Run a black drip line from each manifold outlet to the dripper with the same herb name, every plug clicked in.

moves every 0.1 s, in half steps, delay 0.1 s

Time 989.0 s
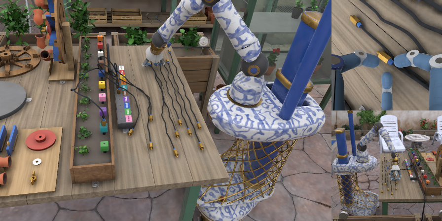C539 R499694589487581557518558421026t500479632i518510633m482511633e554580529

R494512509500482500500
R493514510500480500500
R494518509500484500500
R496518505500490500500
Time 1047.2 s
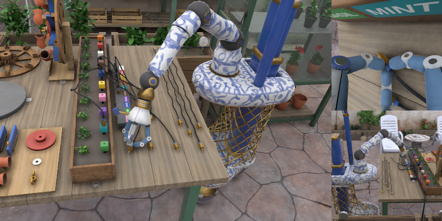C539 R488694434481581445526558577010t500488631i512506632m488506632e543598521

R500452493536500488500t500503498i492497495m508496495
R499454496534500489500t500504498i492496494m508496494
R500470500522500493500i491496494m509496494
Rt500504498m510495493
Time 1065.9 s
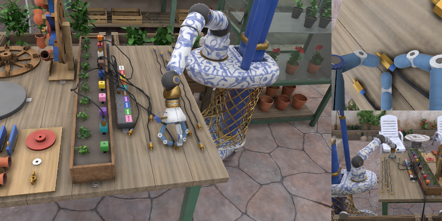C539 R531698442517581444478559578026t500479633i518511632m481510633e547607543

Rt500506500i496497501m505498500
hold
R499500498t500505500i496497500m505498500
Rt500504500i495497500m505498500
Rt500504500i495497500m505497500
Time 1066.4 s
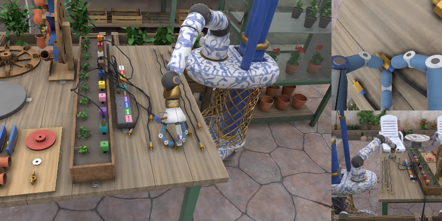C539 R531698442517581444478559578016t500485633i514508633m486508633e547608543

Rt500500499i499500499m501500499
Rt500502497i496498496m504498496
Ri495498496
Rt500503498i494497496m506497496
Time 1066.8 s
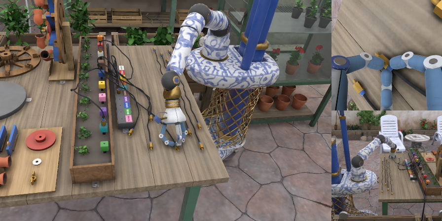C539 R531698442517581444478559578012t500487631i513507632m488507632e547608543

Ri493497496
R500500500t500503500m507497496
R501502502t500503499i492496495m508496495
Rt500503499i491496494m509496494
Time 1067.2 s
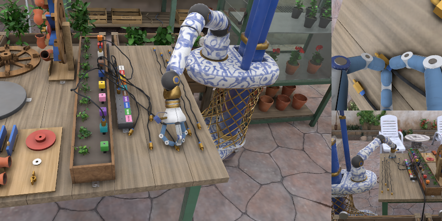C539 R531698442516581444478559578010t500488631i512506633m488507632e547608543

Rt500503499i490495493m510495493
R500496500t500504499
R500490500i489495492m511495492
R500482500i488495491m512495491
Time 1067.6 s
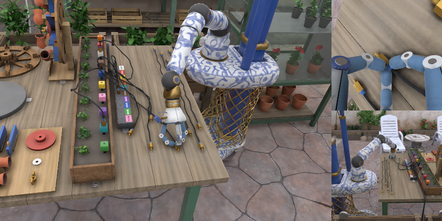C539 R531698442517581444478559578010t500489630i512506633m488506633e547607543

R500474500
R499468498508500501500
R500460497522500506500
R504454495534500509500
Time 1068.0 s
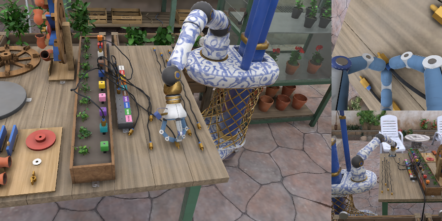C539 R530692442516584448477555580009t500489631i512506633m488506633e549605543

R504450495538500511500
R503462498530500510500
R502482499
R500496500504500502500
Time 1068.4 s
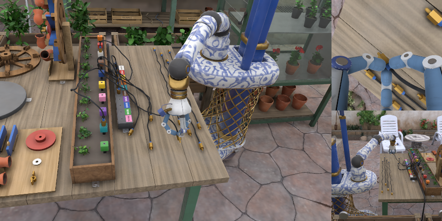C539 R531683441509594468474534590009t500489631i512506633m488506633e558611535

hold
hold
R496478528499482506500
R493454558500464513500i487496490m512495491
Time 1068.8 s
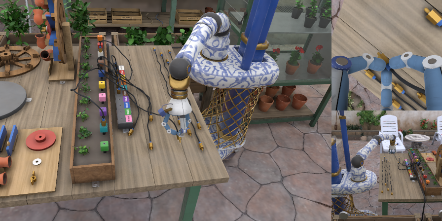C539 R531683442509595469472532590009t500489631i512506633m488506633e558613535

R493434580500450520500
R490426593501440524500
R490422600501436524500
R488424604501434524500
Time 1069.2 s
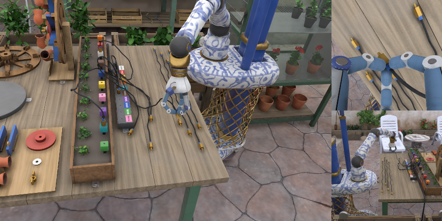C539 R528669460506595470434526571009t500489631i512506633m488506633e559591547

R484434609504432525500
R478446614505432524500m513496491
R472460619505432524500
R468472621507430522500
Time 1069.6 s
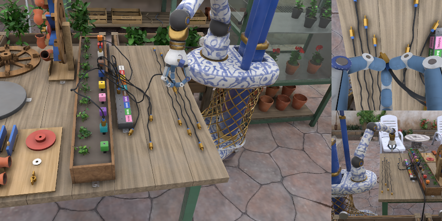C539 R524656484502596472405510529009t500489631i511507632m488506633e561574567

R466478621508430521500
R463484620508432521500
R462486623507432522500
R462486623507432522500
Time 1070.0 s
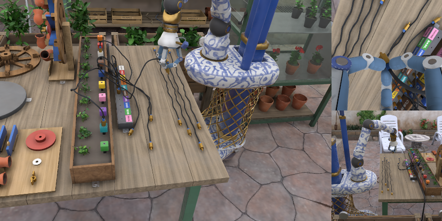C539 R516652511499597476403493477009t500489631i511507632m488506633e564565584

R462486623508434521500t500502500m513496490
R461486622508434521500
R460488623507434520500t500506496i491494494m511494492
R460488623507436520500t500507495
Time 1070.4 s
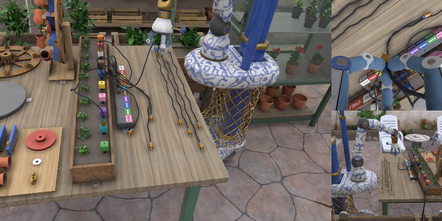C539 R507649537494597478429480432007t500488632i510505630m490506631e570560597

R453490620506444518500m510494494
R447494620505452514500i490495494
R440500617503460508500
R435504614502468503500t500508495
